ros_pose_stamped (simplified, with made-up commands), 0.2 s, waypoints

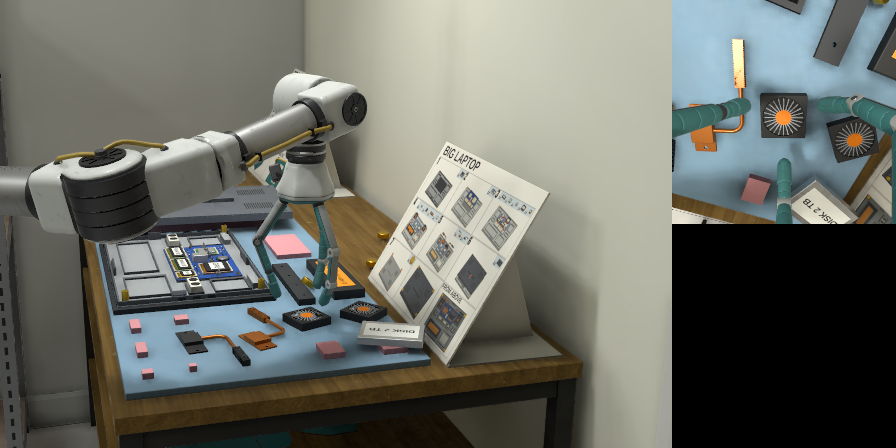R 653 -317 64, 0 0 -100, 98 -20 0, 74, tips 0 -43 199, 38 22 199, -38 22 200. Base. Camera 255 -1649 553, 31 91 -27, 95 -32 1
pose: {position: {x: 0.6534, y: -0.3168, z: 0.0636}, orientation: {x: 0.773, y: 0.634, z: -0.002, w: 0.001}}
gripper: {position: 0.0745}
thumb: {thumb_x: 0.0000, thumb_y: -0.0433, thumb_z: 0.1991}
index: {index_x: 0.0380, index_y: 0.0216, index_z: 0.1994}
middle: {middle_x: -0.0378, middle_y: 0.0223, middle_z: 0.1995}
base: {forward: 0.0000, left: 0.0000, turn_left: 0.000}

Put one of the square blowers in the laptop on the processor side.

pose: {position: {x: 0.6523, y: -0.3169, z: 0.0481}, orientation: {x: 0.776, y: 0.631, z: -0.003, w: 0.000}}
gripper: {position: 0.0746}
thumb: {thumb_x: 0.0000, thumb_y: -0.0435, thumb_z: 0.1991}
index: {index_x: 0.0378, index_y: 0.0219, index_z: 0.1990}
middle: {middle_x: -0.0382, middle_y: 0.0217, middle_z: 0.1990}
base: {forward: 0.0001, left: 0.0000, turn_left: 0.000}
